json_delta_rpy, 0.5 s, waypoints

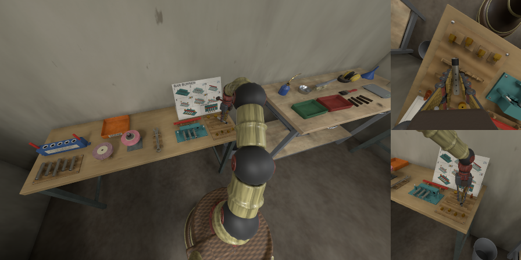R 651 -316 63, 0 0 -100, -44 90 0, 18. Camera 50 159 841, 58 -23 -78, -36 -93 0

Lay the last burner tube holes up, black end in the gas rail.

{"arm": {"position": {"x": -14.4, "y": 87.6, "z": 14.7}, "rotation": {"roll": 0.7, "pitch": 0.3, "yaw": 59.6}, "grip": 0.09}}
